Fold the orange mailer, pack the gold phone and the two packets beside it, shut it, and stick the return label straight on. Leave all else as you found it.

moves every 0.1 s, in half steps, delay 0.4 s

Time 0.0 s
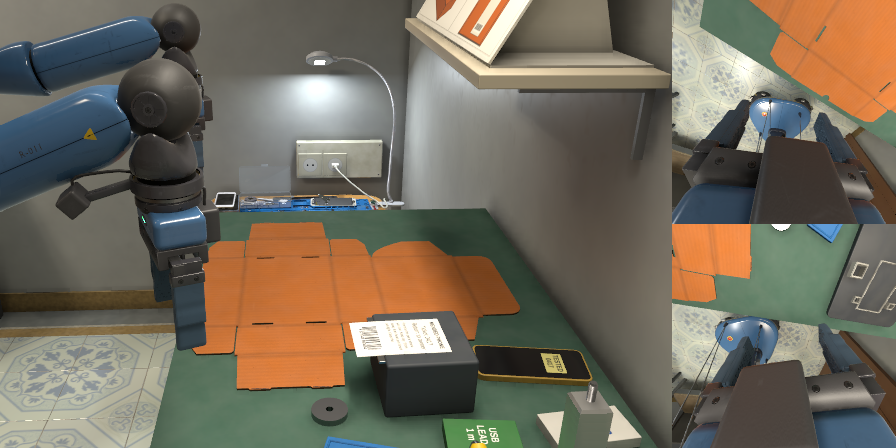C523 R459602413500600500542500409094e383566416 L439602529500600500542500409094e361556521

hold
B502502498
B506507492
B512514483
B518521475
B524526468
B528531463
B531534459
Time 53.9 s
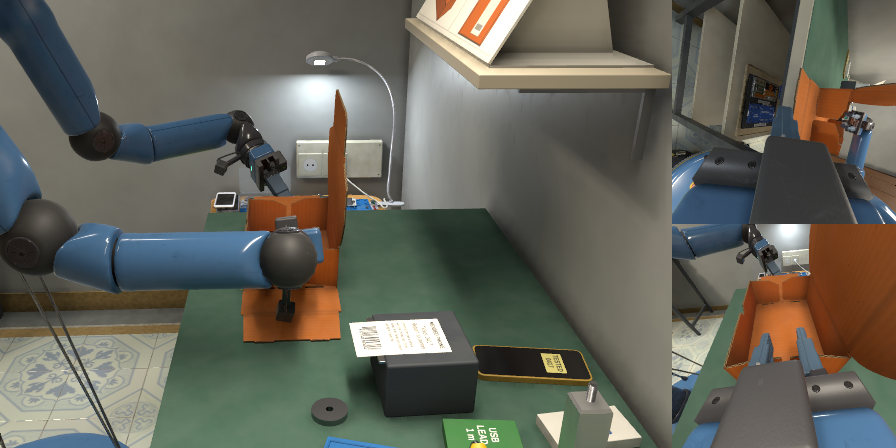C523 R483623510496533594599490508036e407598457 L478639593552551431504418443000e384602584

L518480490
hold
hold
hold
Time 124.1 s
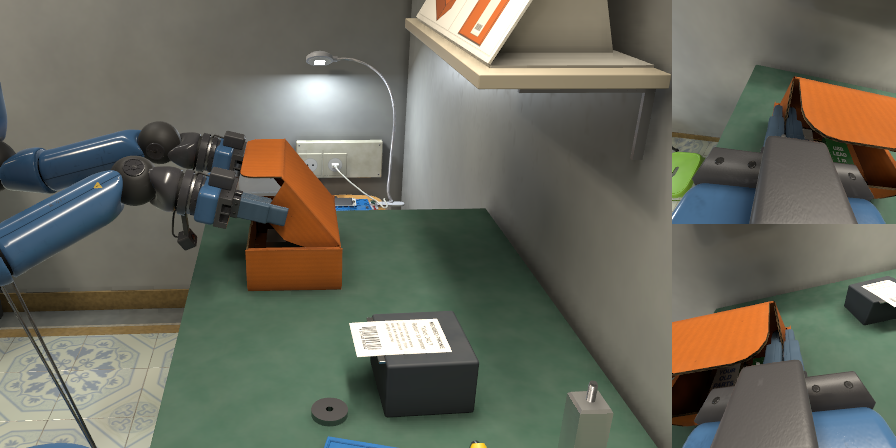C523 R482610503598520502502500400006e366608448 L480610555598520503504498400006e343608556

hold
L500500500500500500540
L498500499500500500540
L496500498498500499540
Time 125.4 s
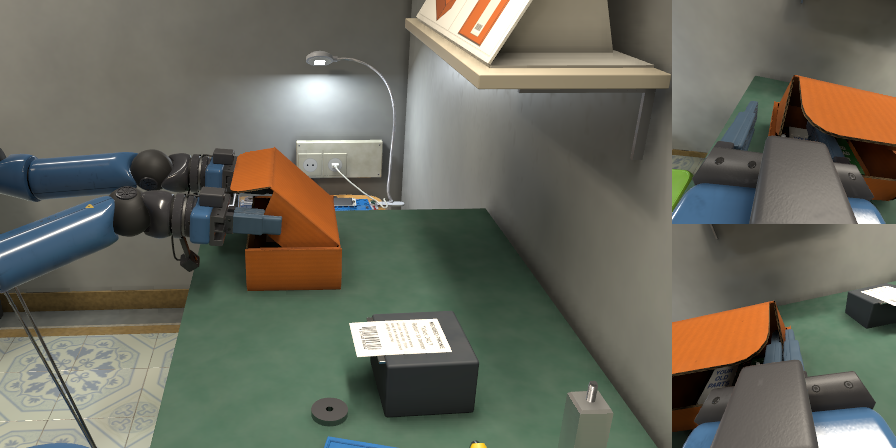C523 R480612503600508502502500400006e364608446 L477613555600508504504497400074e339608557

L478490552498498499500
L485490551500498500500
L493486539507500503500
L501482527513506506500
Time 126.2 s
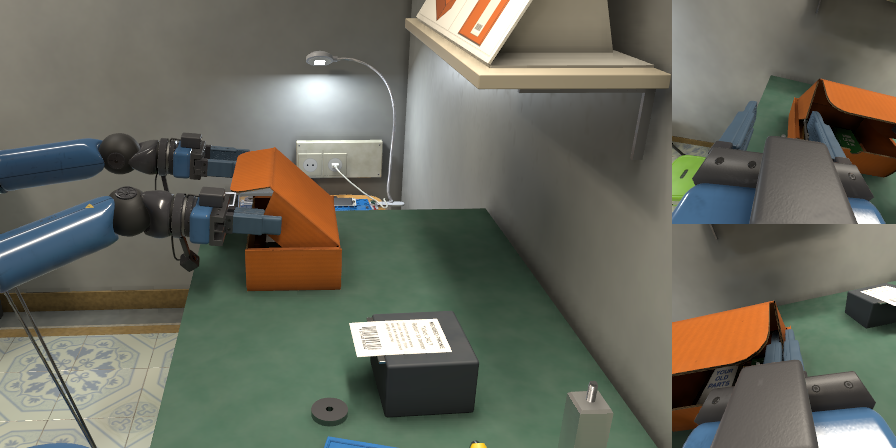C523 R480612503600508502502500400006e364608446 L461608566599511508508498400074e323605555

L521458503535522520500
L534438489552536531500
L540432481562542537500
L539434474566542539500
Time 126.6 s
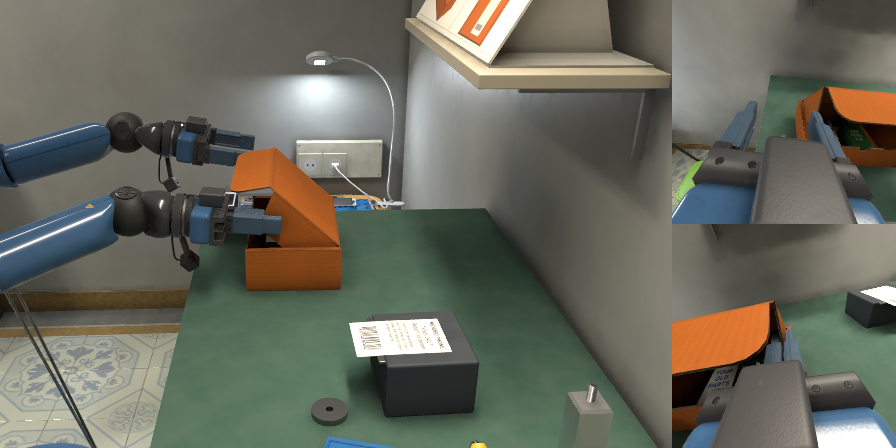C523 R480612503600508502502500400006e364608446 L462604570599517502501509400074e326606552

L530446454566542539500
L520464428565542541500
L511484408561540539500
L503496398558538538500
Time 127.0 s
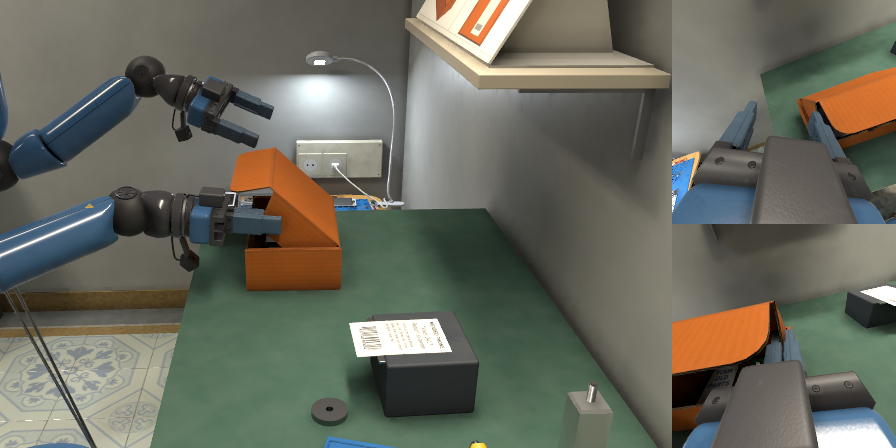C523 R480612503600508502502500400006e364608446 L470590568590541488469544416074e346608556

L498504395553536533500
L498508395550534530500
L499524398536524523500
L498542404518512513500
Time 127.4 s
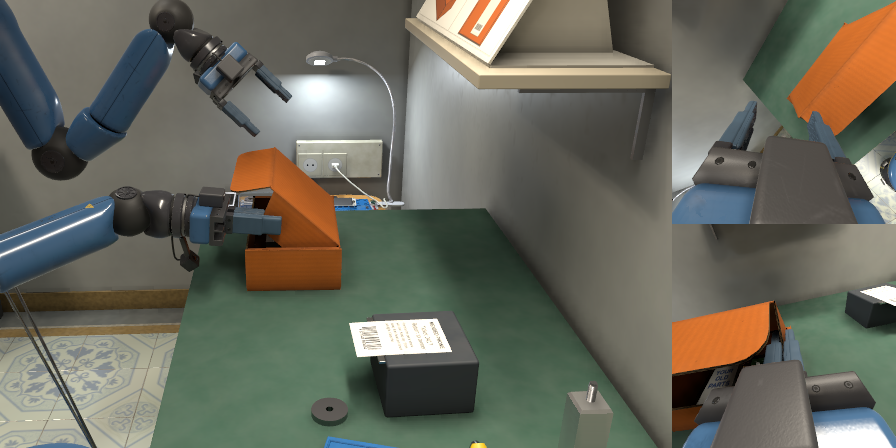C523 R480612503600508502502500400006e364608446 L474584551570571490433561459074e376602558

L499544436506504505500
L498534475
L499520497
hold
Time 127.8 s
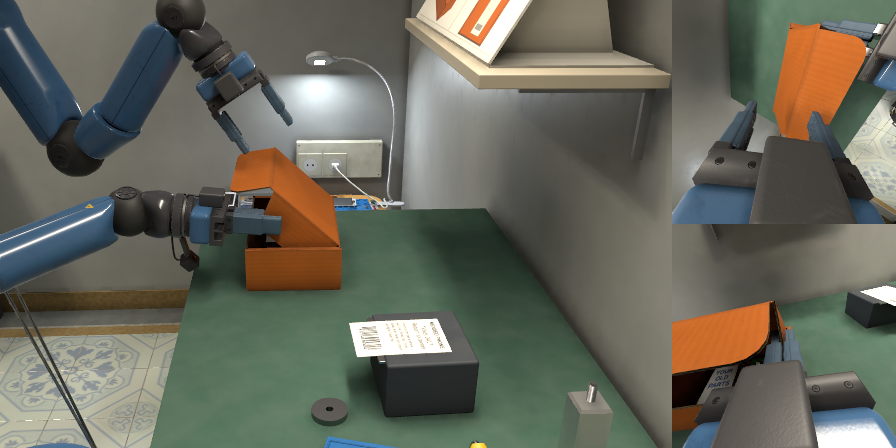C523 R480612503600508502502500400006e364608446 L473587528554584502416554494074e389596544

hold
hold
hold
hold
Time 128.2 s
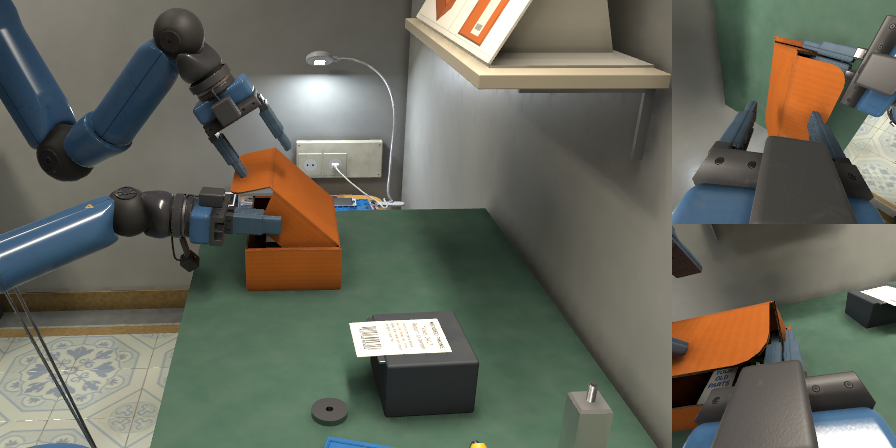C523 R480613503600508502502500400006e364608446 L473594522553585503415553496074e386597541

hold
L503500499
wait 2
R500500500500500500538
R498500499
hold
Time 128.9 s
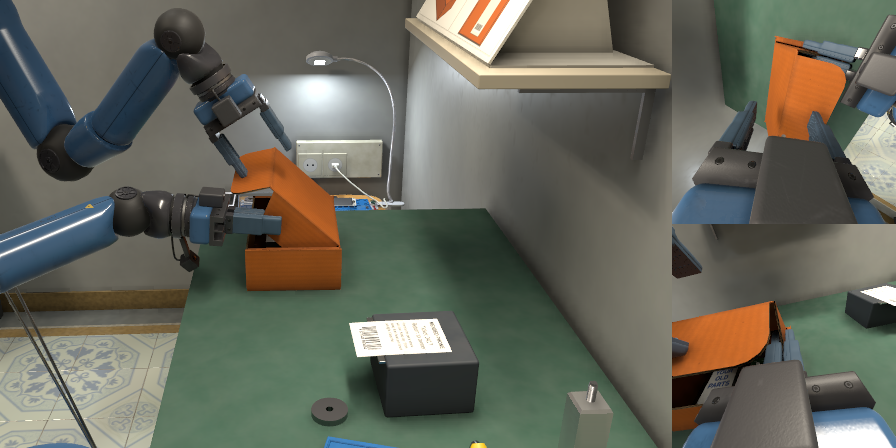C523 R480612503600508502502500400006e364608446 L473594523553585503415553495074e386597541

R496500500
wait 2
R498500499
R491498500
R452494500504502500500
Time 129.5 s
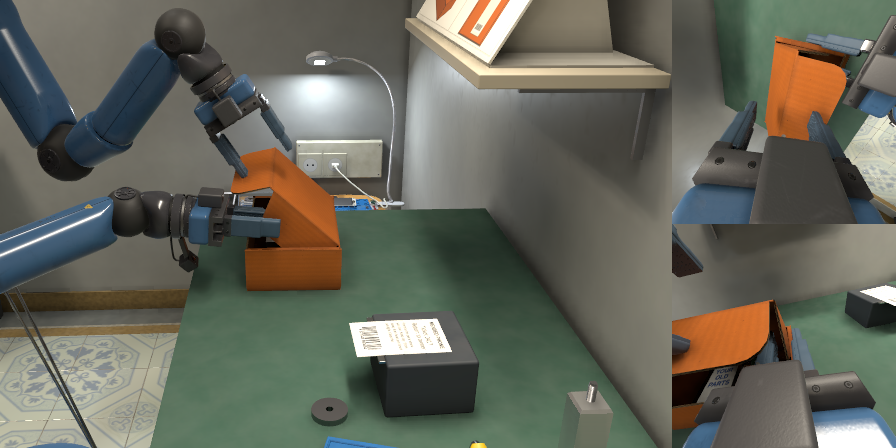C523 R479613503600508502502500400030e363608446 L473594522553585503415553495074e386597541

R416488492508504502500
R429482454507504503500
R463482419503500503500
R490488425496492505500
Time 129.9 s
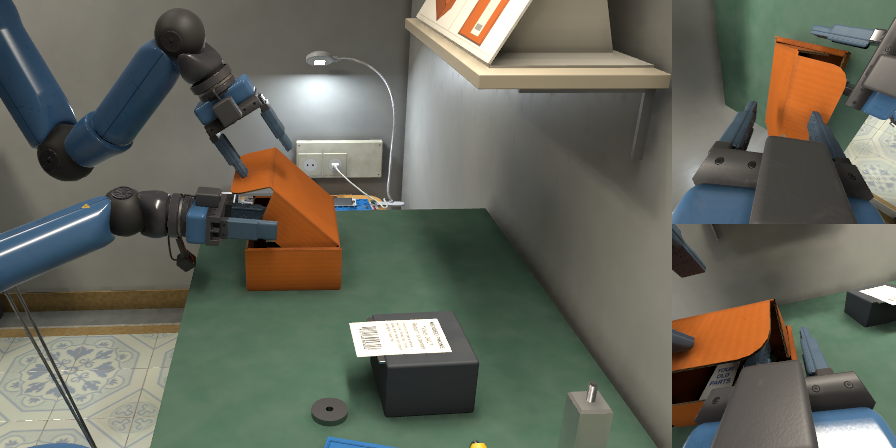C523 R477612503600508502502501400044e363608446 L473594522553585503415553495074e386597541

R507494452490484507500
R513496466489480510500 L502500501
R512496468489478510500
R512496479490480508500
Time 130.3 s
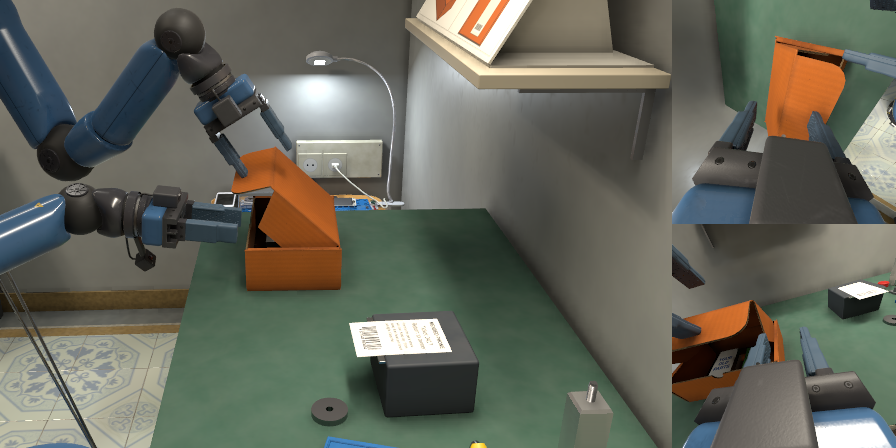C523 R465609491599511502502504400044e353605434 L473594522553585503415553495074e386597541

R513498491490480508500
R515498496489480510500
R514498498489480510500
R512500499487480509500
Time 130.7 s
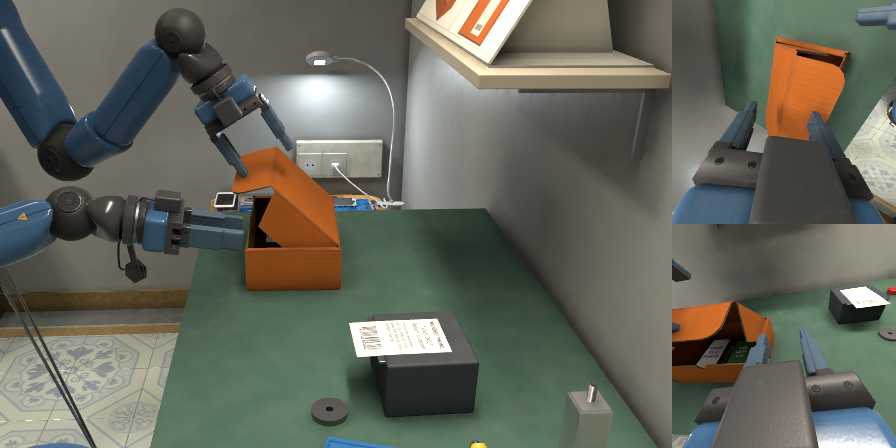C523 R467608483597519516517497401044e342602435 L473594522553585503415553495074e386597541

R512500499487478509500
R519500498484470515500
R528500497477458520500
R532500497474450523500
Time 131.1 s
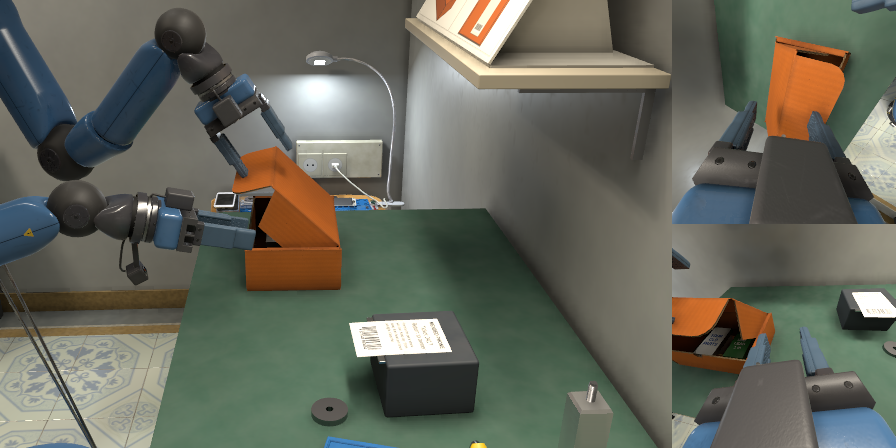C523 R470608482592528528531490406044e341603442 L473594522553585503415553495074e386597541

R537502502470444526500
R538508509467438529500
R536514521464438530500
R537518535464438530500
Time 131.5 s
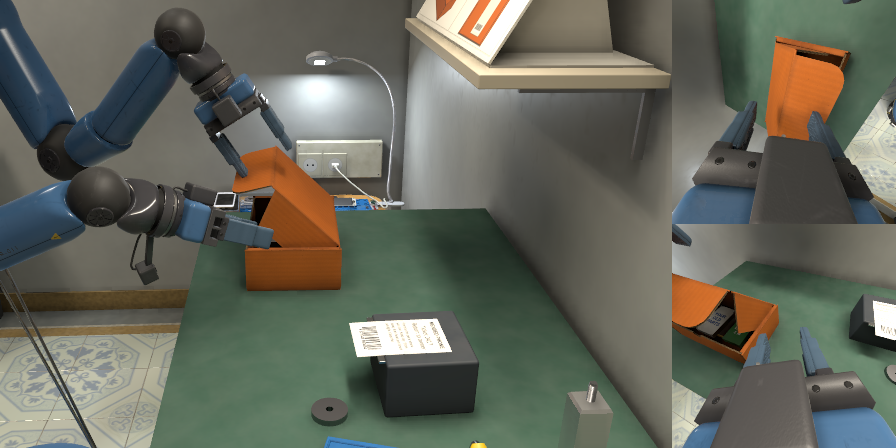C523 R475608481578543545556483419044e351606449 L473593523553585503415553495074e386597541

R537524548465438532500
R534530555466442531500
R528544555471452524500
R520552547479464517500
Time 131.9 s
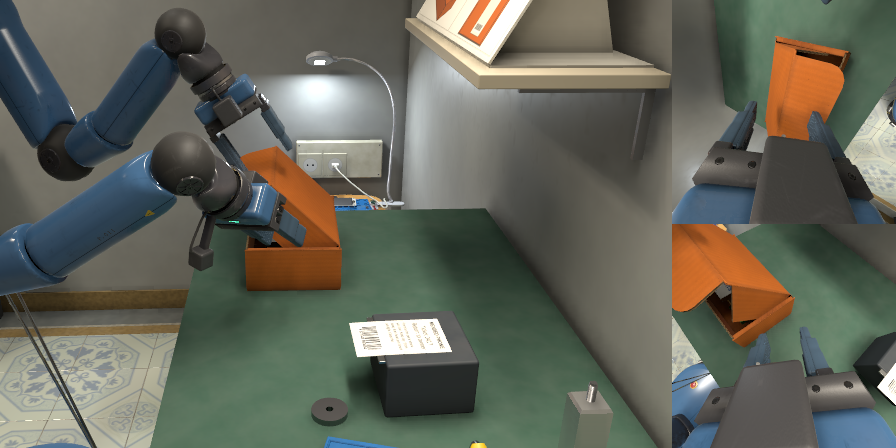C523 R484610485541570559589483458044e384606451 L473594523552585503415553495074e386597541

R509540528490482508500
R502526510
R497520501
R498518499
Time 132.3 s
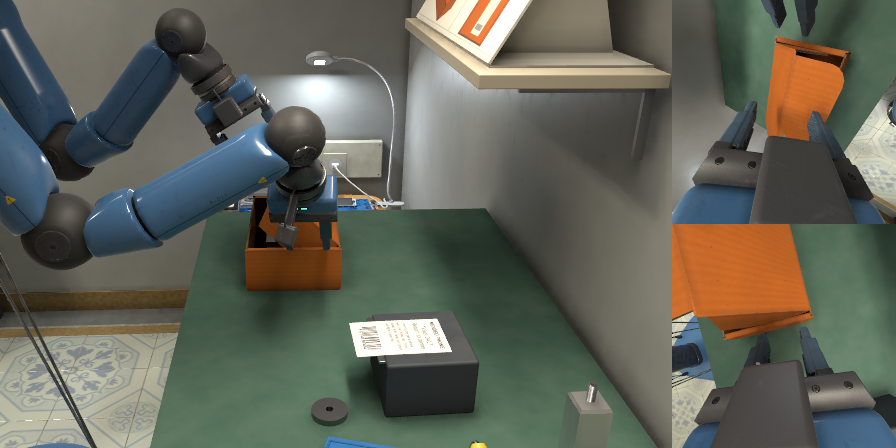C523 R491619496502587549600498500044e414596456 L474594522552585503415553495074e386597541

hold
hold
hold
L504518500
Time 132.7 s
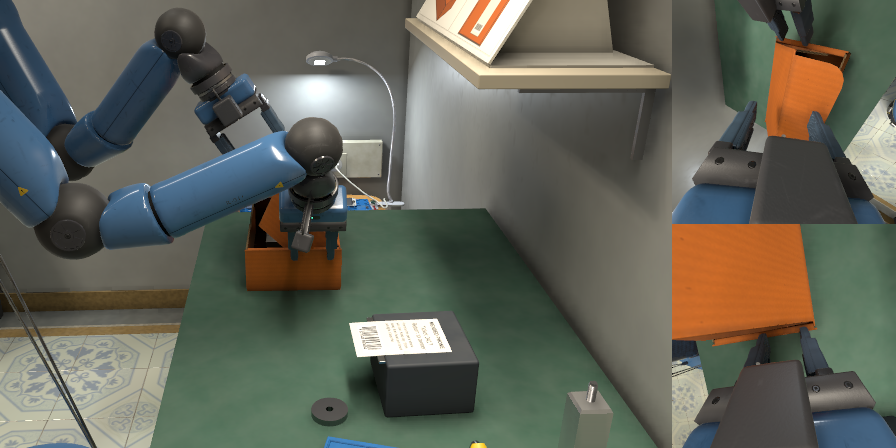C523 R492623499498588547600500505044e417593459 L473593522553585503415553495074e386597541

L507534499500502504500
L509542500500502509500
L513542500500500509500
L513542500
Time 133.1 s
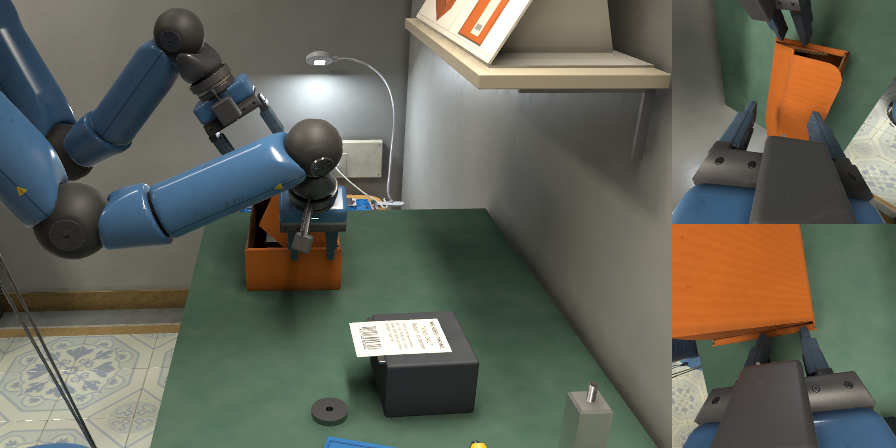C523 R492623499498588548600500505044e418593459 L473594522553585503415553495074e386597541

L515538500500500504500
L515536500499500506500
L513536500498500508500
L511536501499500511500
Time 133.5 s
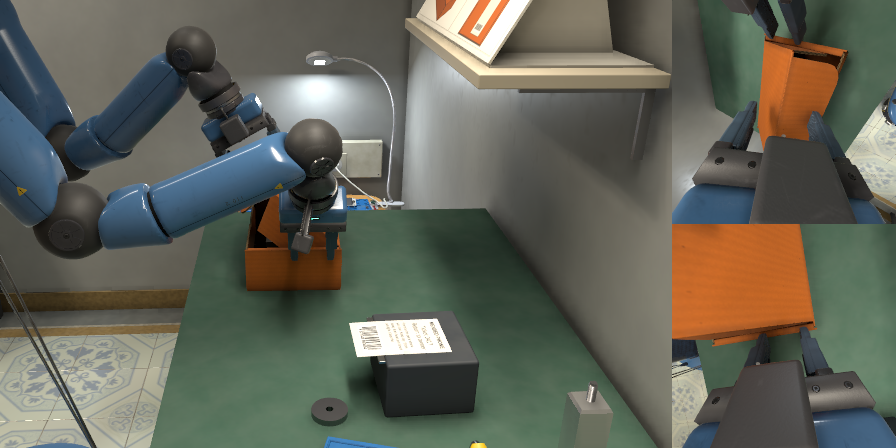C523 R492623499498588548600500505044e418593459 L475602522548588503412548496074e386597542

L508536502499500513500
L504538500500500513500
L500538500500500515500
L491526500499500522500
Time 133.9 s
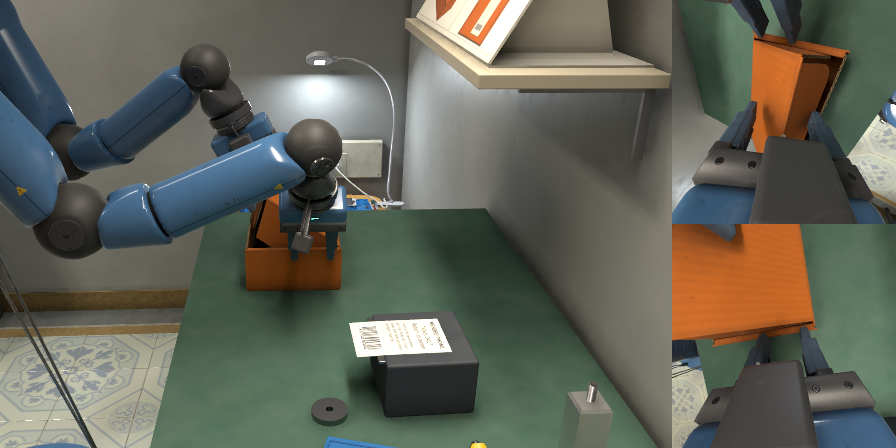C523 R492623499498588548600500505044e418593459 L477610522543590502410543496074e386597543

L480516500499500526500
L480508500500500524500
L480504500500500520500
L485510500499500513500
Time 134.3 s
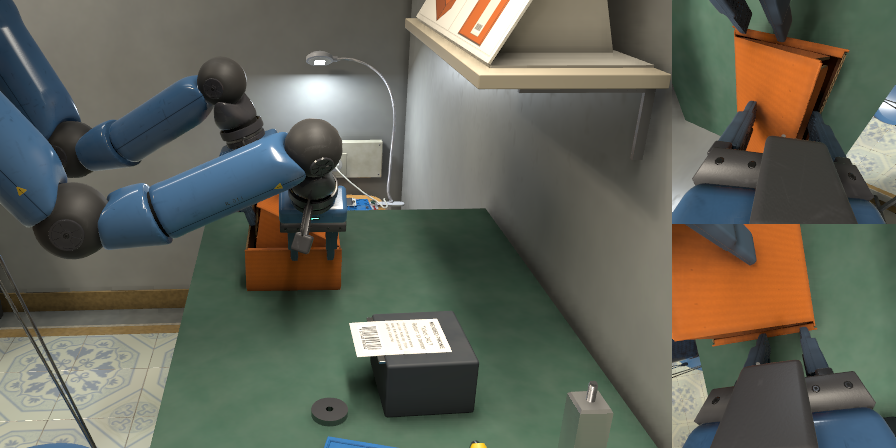C523 R492623499498588548600499505044e418593459 L477617522532595501405532496075e389596543

L487520500500500509500
L491524500
L496524500
L496526500
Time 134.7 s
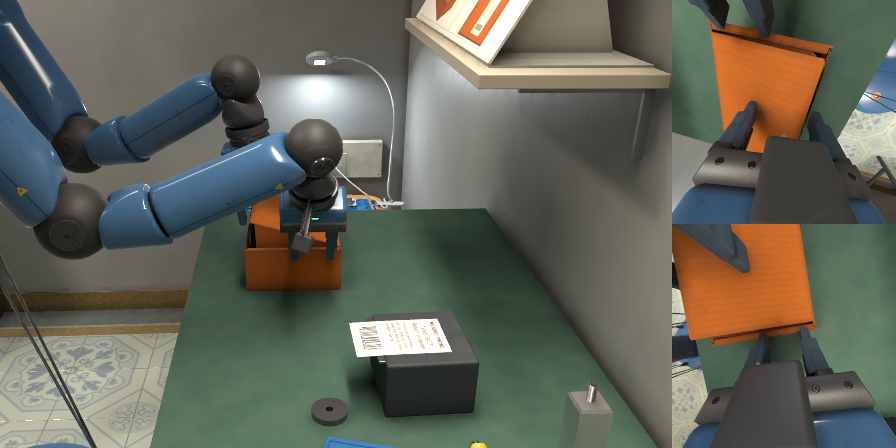C523 R492623499498588548600500505044e418593459 L473618522519598501402519495075e393593542

L498524499
L498502499
L498476499499500502500
L502454501498500495500
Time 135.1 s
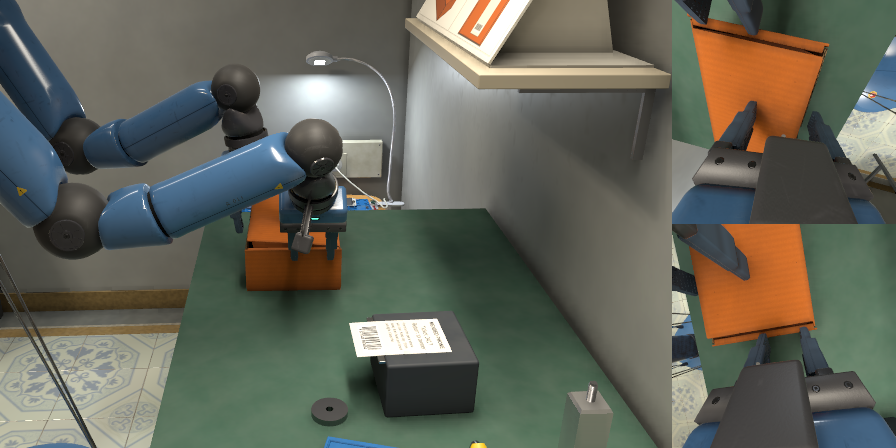C523 R492623499498588548600500505044e418593459 L472623522517599501401517495075e391595543

L502444501498500490500
L502462501
L503488499
hold
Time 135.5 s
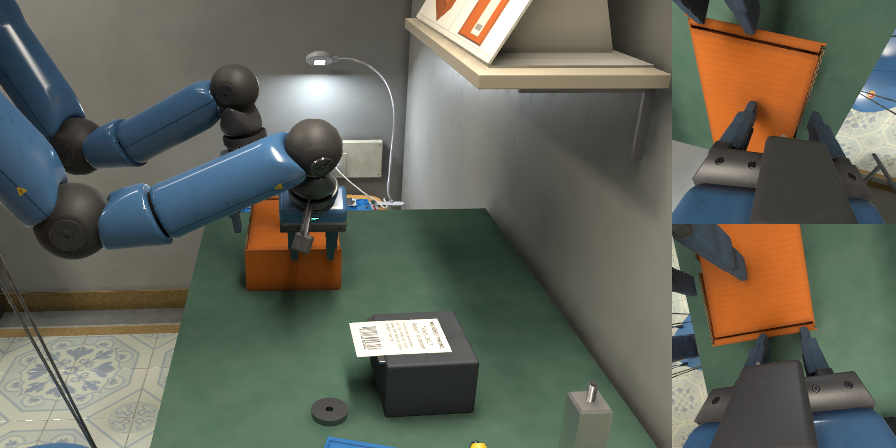C523 R492623499498588548600500505044e418593459 L471620522517599501402517495074e391594543

hold
hold
hold
hold
